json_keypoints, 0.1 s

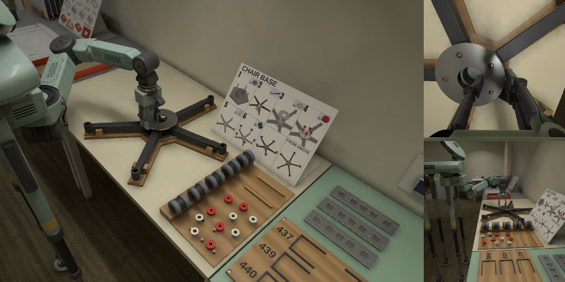R 571 -58 81, -1 1 -100, -100 0 1, 41. Base. Camera 40 -884 828, 55 51 -66, 71 -70 6
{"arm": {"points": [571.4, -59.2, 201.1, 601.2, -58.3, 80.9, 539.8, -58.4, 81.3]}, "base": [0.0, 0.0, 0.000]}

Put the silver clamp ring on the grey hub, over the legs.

{"arm": {"points": [570.8, -59.1, 200.7, 598.4, -58.3, 80.6, 542.6, -58.4, 80.8]}}
